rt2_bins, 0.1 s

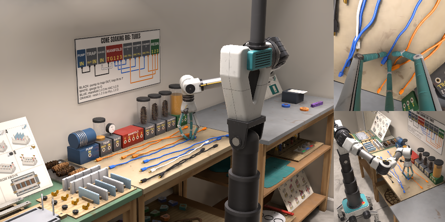R 540 -336 863, 0 -8 -100, 100 -2 0, 19, tips 0 -16 200, 14 7 199, -14 8 199. Base. Camera -891 1451 1634, 64 -72 -26, -75 -66 0

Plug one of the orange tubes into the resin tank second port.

0 128 128 128 128 128 128 227 128 128 128 128 128 128 128 128 128 128 128 128
